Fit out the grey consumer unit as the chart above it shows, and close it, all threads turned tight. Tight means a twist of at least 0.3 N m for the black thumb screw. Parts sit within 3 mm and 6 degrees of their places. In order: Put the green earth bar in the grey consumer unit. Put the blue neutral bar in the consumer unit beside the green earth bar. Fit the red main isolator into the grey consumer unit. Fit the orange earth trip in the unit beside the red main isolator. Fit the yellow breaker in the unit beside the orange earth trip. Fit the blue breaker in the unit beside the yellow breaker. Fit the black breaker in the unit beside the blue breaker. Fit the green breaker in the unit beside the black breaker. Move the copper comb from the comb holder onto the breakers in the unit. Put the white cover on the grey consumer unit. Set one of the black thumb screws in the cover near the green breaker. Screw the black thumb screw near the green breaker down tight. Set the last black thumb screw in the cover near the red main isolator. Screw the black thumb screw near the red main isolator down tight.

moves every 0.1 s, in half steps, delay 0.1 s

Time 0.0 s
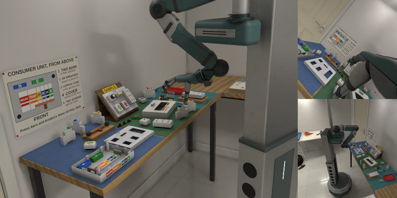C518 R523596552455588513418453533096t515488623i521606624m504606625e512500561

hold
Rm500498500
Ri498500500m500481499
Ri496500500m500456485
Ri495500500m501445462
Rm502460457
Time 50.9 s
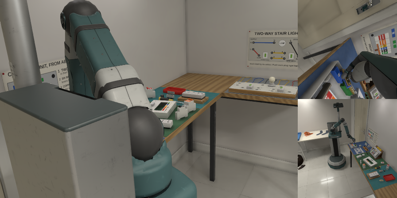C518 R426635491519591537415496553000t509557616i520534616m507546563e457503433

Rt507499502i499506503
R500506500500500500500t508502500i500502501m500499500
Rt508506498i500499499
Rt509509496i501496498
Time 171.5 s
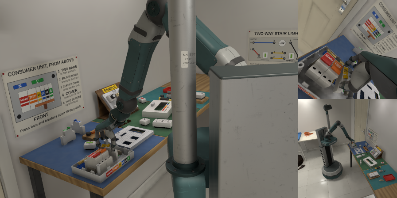C518 R449628499499600507418495556023t509519624i527569625m507545563e509500456

R495528493t513535489i494469487
R495532491t507535490i493471489
R495540493
R499542496
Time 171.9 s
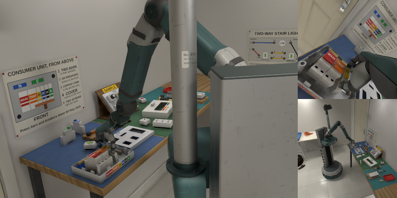C518 R449630498499600507417496556025t509518623i514571625m507545563e508502457

R501544496
hold
hold
R501522496
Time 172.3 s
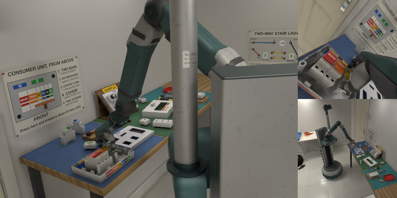C518 R449630499500600506417497556025t509518623i514571625m507545563e508502457

R501502496
R499494494i506468488
R499490494
hold
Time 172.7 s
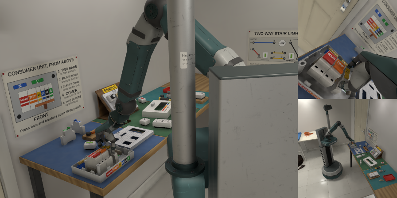C518 R449630499500600506417497556024t511520624i522572626m507545563e509501456

Rt505532490i495466486
R495496491
Rt505533490i493467486
hold
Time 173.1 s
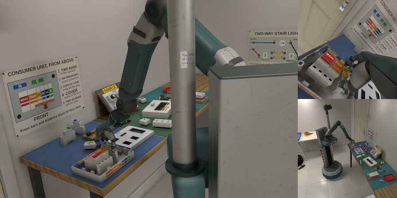C518 R449629500500600506418496557022t510520624i528570626m507545563e509500456

R495496491t511532490i495466486
R497494496i502467488
hold
R500498500
